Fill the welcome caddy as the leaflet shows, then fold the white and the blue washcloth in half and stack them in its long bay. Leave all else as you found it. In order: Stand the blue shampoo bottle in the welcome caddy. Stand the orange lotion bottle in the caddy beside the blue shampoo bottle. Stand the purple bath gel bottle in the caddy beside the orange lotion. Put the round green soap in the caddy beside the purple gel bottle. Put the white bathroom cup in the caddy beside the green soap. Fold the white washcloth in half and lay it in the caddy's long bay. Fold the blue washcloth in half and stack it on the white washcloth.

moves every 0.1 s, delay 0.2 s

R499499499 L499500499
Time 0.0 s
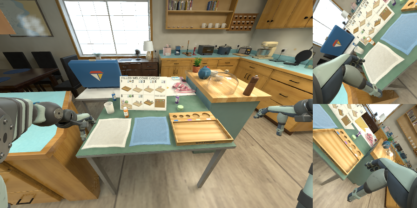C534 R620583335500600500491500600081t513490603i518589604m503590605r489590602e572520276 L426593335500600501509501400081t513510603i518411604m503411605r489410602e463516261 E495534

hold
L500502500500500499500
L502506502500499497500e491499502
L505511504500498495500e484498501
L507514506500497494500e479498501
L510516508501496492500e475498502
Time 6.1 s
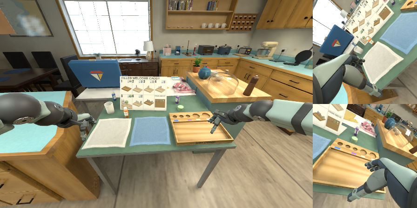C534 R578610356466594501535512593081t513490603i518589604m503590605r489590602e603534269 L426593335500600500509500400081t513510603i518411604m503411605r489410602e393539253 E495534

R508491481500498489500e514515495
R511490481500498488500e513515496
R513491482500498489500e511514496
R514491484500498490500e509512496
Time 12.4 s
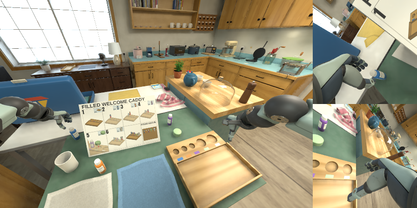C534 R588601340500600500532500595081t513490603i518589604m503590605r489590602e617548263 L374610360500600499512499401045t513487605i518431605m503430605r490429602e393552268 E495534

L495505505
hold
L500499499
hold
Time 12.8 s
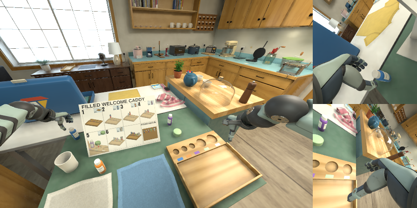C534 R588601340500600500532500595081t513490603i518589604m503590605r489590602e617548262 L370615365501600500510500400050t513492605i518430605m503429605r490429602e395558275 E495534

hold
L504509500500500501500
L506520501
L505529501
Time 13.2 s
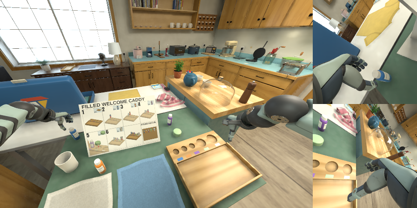C534 R588601340500600500532500595081t513490603i518589604m503590605r489590602e617548262 L370615365500600500510500400050t513492605i518430605m503429605r490429602e395558275 E495534

L501531500
L500526498
L500517498
L501507498
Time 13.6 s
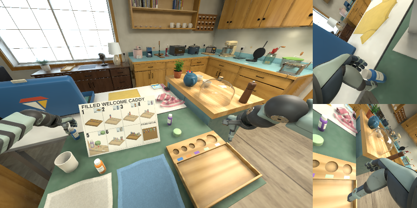C534 R588601340500600500532500595081t513490603i518589604m503590605r489590602e617548262 L371627365500600500510500400050t513492605i518430605m503429605r490429602e394562276 E495534

hold
L501499499
Lt500498500i500502500m500502500r500502500
Lt500494500i500505500m500505500r500505500
Lt500491500i500509500m500509500r500508500
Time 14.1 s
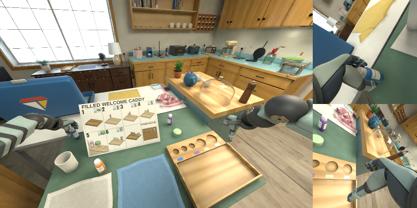C534 R588601340500600500532500595081t513490603i518589604m503590605r489590602e617548263 L371630365500600500510500400050t513492605i518430605m503429605r490429602e393564276 E495534

Lt500489500i500511500m500510500r500510500
Lt500489500i500511500m500511500r500511500
Lt500490500m500510500r500511500
Lt500500499i500501500m500500499r500505500
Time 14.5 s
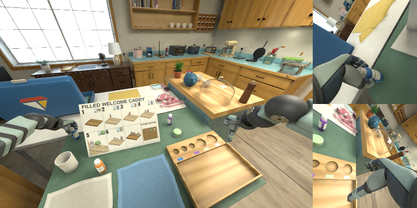C534 R588601340500600500532500595081t513490603i518589604m503590605r489590602e617548263 L371630365500600500510500400031t513483605i518440605m503439605r490438602e393564276 E495534

Lt501492498i500503499m500501499r500503500
Lt501484495i500507498m500503498
Lt501480494i499510497m500505498
Lm500506498
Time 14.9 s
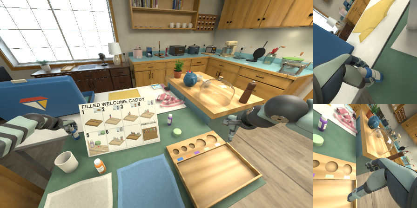C534 R588601340500600500532500595081t513490603i518589604m503590605r489590602e617548263 L371630365500600500510500400028t513481605i518442605m503441605r490446602e393564276 E495534

Lt501484496i499511497m500507498r500502500
Lt501488498i500509498
hold
Lt501487497m501506499
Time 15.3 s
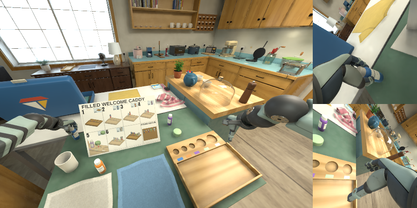C534 R588601340500600500532500595081t513490603i518589604m503590605r489590602e617548262 L371630365500600500510500400026t513479604i517442605m503441605r490447602e393564276 E495534

L500497499
L501488498500501500500
L503476497
L508464492500503500500e499485492
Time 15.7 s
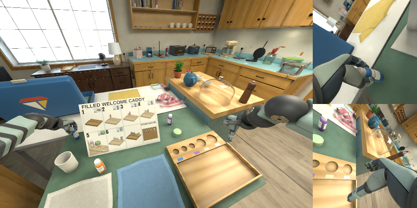C534 R588601340500600500532500595081t513490603i518589604m503590605r489590602e617548262 L371630365500600500510500400026t513480605i518443605m503441606r490448602e393564276 E495534

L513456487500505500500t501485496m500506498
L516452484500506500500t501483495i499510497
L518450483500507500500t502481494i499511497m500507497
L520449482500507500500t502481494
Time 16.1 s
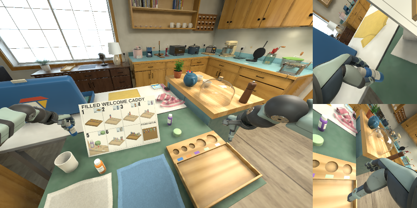C534 R588601340500600500532500595081t513490603i518589604m503590605r489590602e617548262 L375615362500600500505500400026t513480604i518443605m503441606r490448602e392558272 E495534

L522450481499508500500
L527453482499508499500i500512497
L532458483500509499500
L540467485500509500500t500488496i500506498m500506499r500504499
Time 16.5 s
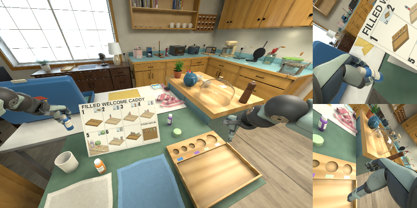C534 R588601340500600500532500595081t513490603i518589604m503590605r489590602e617548263 L383594355499600500494500400022t514478604i517446605m503441605r489447603e393547264 E495534

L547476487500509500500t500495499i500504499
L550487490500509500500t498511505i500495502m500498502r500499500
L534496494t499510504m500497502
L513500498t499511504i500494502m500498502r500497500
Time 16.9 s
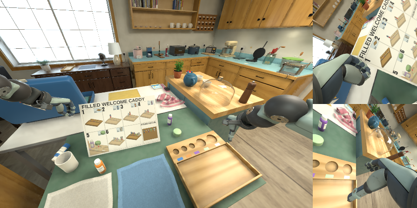C534 R588601340500600500532500595081t513490603i518589604m503590605r489590602e617548263 L400582349500600500481500402000t514462600i517453603m503450603r489450602e395539258 E495534

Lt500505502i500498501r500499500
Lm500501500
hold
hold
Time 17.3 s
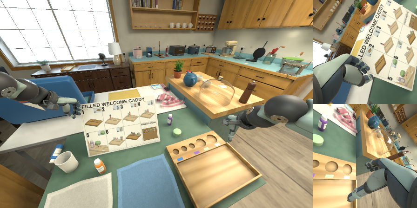C534 R588601340500600500532500595081t513490603i518589604m503590605r489590602e617548263 L406582348499600500478500402014t513474604i517448605m503447605r489447602e396538257 E495534

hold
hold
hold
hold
